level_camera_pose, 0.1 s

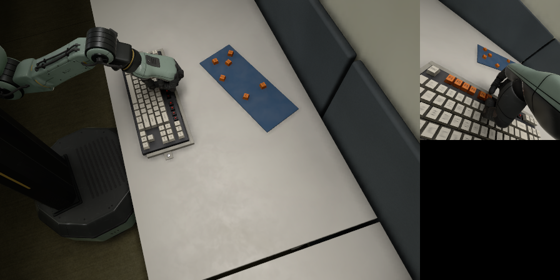R -181 790 580, 0 100 0, 98 0 19, 5, tips 22 39 128, 25 72 131, 8 54 78, -13 50 69. Camera 1620, -5 90 44, 100 5 0
R455697395500600500598500519005t500500500i500500500m500500500r500500500

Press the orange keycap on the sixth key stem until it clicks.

R455697395500600500598500519008t500498500i500501500m500500501
